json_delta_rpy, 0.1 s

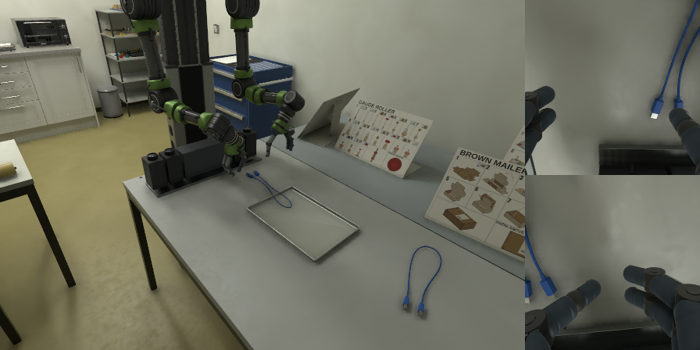R 447 -14 810, -1 0 -100, 11 -99 0, 21, tips 0 -20 145, 12 19 147, -12 19 146. L 435 221 847, 0 0 -100, 7 -100 0, 109, tips 0 64 146, 12 -62 147, -12 -62 147. Base. Camera 1483 -527 1479, -73 46 -51, 52 85 3

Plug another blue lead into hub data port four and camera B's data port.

{"right": {"position": {"x": -7.2, "y": 17.4, "z": -2.9}, "rotation": {"roll": 0.0, "pitch": -0.1, "yaw": 2.2}}, "left": {"position": {"x": -6.0, "y": 10.3, "z": -3.8}, "rotation": {"roll": -0.1, "pitch": -0.1, "yaw": -1.5}, "grip": 0.72, "thumb": {"thumb_x": 0.0, "thumb_y": -4.7, "thumb_z": 0.3}, "index": {"index_x": 0.0, "index_y": 4.7, "index_z": 0.3}, "middle": {"middle_x": 0.0, "middle_y": 4.6, "middle_z": 0.3}}}
